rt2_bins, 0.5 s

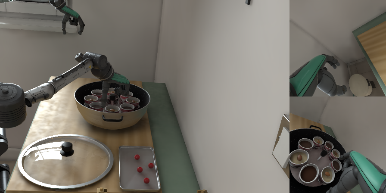R 538 -248 145, 8 6 -99, 87 48 10, 71, tips 16 -11 123, 15 105 124, 6 44 74, -10 40 66, -21 39 60. L 505 416 214, 0 0 -100, -100 1 0, 62, tips 15 -8 125, 24 -86 126, 7 -85 125, -10 -41 66, -21 -39 59. Base. Camera 147 -1441 744, 36 83 -42, 93 -35 9

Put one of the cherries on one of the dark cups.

0 137 54 124 126 130 83 163 128 146 129 128 111 129 128 128 128 128 128 128 128 128 128 128 128 128 128 128 128 91 128 128 128 128 128 128 128 128 128 128 128 128 128 128 128 128 128 128
